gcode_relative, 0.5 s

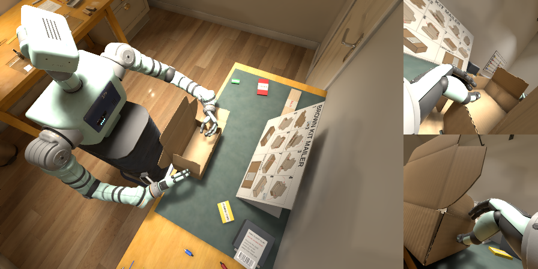R 471 -112 931, 45 75 -48, 60 14 79, 50, tips 12 8 104, 17 72 104, 3 70 106. L 490 99 921, -25 -96 -10, -95 27 -13, 13, tips 13 -27 104, 18 -52 105, 3 -52 105. Base. Camera 668 -246 1734, -21 37 -91, 94 35 -7

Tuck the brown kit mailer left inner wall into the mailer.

T1 G91 G1 X-8.0 Y9.4 Z2.2 A-16.5 B-13.5 C12.4 S49.0
T1 M100 (index) 0.7 -1.2 0.8
T2 G91 G1 X0.1 Y0.2 Z0.2 A0.0 B0.0 C0.0 S2.8
T2 M100 (thumb) 2.0 -4.3 -0.7
T2 M100 (index) 0.1 1.1 -0.5
T2 M100 (middle) 0.6 2.7 -1.0
